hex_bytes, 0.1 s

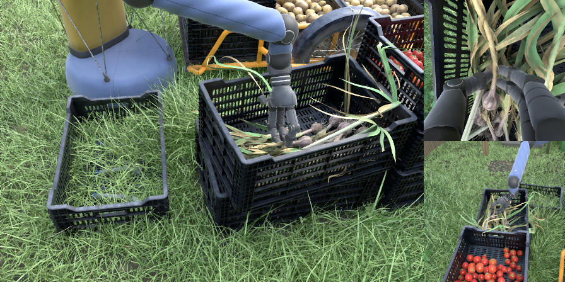R 252 869 868, 12 79 -60, -38 60 71, 6, tips 0 -14 176, 15 14 178, -15 14 178. Camera 1251, 1 71 71, 100 -2 0

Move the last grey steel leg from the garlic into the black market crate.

8027F27F882380D7D0FFF800800800800800800800800800
